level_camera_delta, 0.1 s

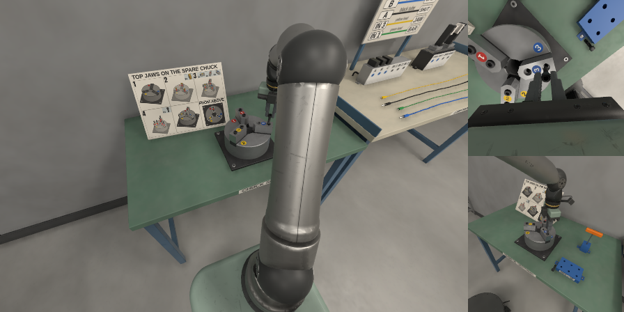R 147 491 631, 0 100 0, 94 0 -33, 15. Camera 1486, 0 77 64, 100 0 0

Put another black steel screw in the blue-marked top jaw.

R499505500500500499485
